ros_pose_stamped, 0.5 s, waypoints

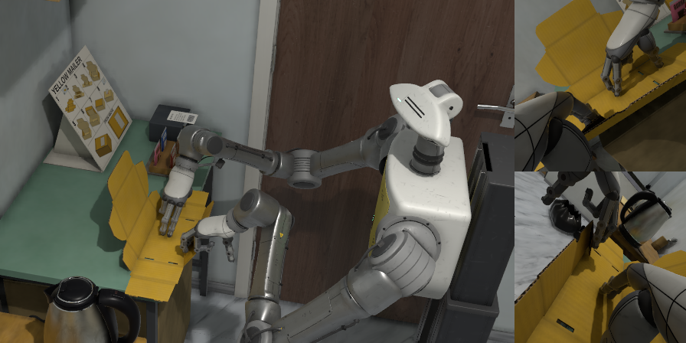R 658 -185 15, 16 2 -99, 10 99 4, 104, tips 9 -10 133, 25 112 135, 7 113 135, -11 43 71. L 531 -54 38, 6 -7 -100, -100 0 -6, 104, tips 9 10 133, 26 -115 134, 7 -112 136, -11 -44 72. Base. Camera 273 1370 1347, 9 -81 -58, -98 -16 8
right_pose: {position: {x: 0.6583, y: -0.1847, z: 0.0151}, orientation: {x: 0.052, y: 0.996, z: 0.014, w: 0.078}}
right_gripper: {position: 0.1037}
right_thumb: {thumb_x: 0.0088, thumb_y: -0.0100, thumb_z: 0.1331}
right_index: {index_x: 0.0253, index_y: 0.1120, index_z: 0.1350}
right_middle: {middle_x: 0.0067, middle_y: 0.1132, middle_z: 0.1355}
right_ring: {ring_x: -0.0108, ring_y: 0.0431, ring_z: 0.0711}
left_pose: {position: {x: 0.5314, y: -0.0540, z: 0.0384}, orientation: {x: 0.706, y: -0.707, z: 0.045, w: 0.005}}
left_gripper: {position: 0.1037}
left_thumb: {thumb_x: 0.0088, thumb_y: 0.0100, thumb_z: 0.1330}
left_index: {index_x: 0.0259, index_y: -0.1149, index_z: 0.1340}
left_middle: {middle_x: 0.0072, middle_y: -0.1123, middle_z: 0.1357}
left_ring: {ring_x: -0.0112, ring_y: -0.0435, ring_z: 0.0715}
base: {forward: 0.0000, left: 0.0000, turn_left: 0.000}

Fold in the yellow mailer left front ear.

right_pose: {position: {x: 0.6572, y: -0.1852, z: 0.0044}, orientation: {x: 0.051, y: 0.996, z: 0.005, w: 0.071}}
right_gripper: {position: 0.0914}
right_thumb: {thumb_x: 0.0096, thumb_y: -0.0050, thumb_z: 0.1347}
right_index: {index_x: 0.0252, index_y: 0.1123, index_z: 0.1348}
right_middle: {middle_x: 0.0078, middle_y: 0.1101, middle_z: 0.1368}
left_pose: {position: {x: 0.5655, y: 0.0014, z: 0.0462}, orientation: {x: 0.700, y: -0.706, z: 0.090, w: 0.054}}
left_thumb: {thumb_x: 0.0091, thumb_y: 0.0103, thumb_z: 0.1333}
left_index: {index_x: 0.0261, index_y: -0.1123, index_z: 0.1353}
left_middle: {middle_x: 0.0073, middle_y: -0.1117, middle_z: 0.1351}
left_ring: {ring_x: -0.0112, ring_y: -0.0435, ring_z: 0.0716}
base: {forward: 0.0000, left: -0.0001, turn_left: 0.000}
